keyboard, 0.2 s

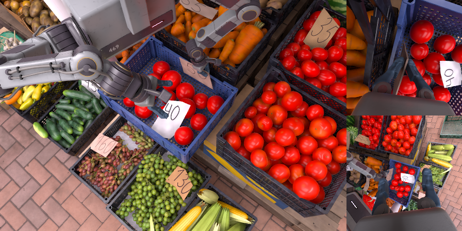R -66 737 385, 55 83 12, -14 24 -96, 72. L 74 1229 773, 29 96 -6, -59 13 -80, 2. Base. Camera 1671, -6 91 41, 100 6 0

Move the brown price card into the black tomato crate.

L> d12 r41 s15 k2 j1 x2
